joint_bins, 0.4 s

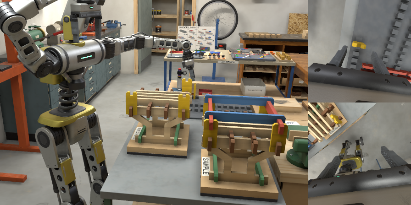R joints 152 44 -103 97 140 -114 60, 300 -200 491, 0 0 -100, 0 -100 0, 110. L joints 84 93 -90 62 95 -71 -10, 337 707 143, 24 10 -97, 38 -93 0, 65. Torso joints 472. Base. Camera 1127 -1145 661, -47 82 -32, 87 50 1

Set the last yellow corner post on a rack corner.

128 128 128 128 128 128 128 255 114 116 115 111 146 150 119 131 128 128 128 128
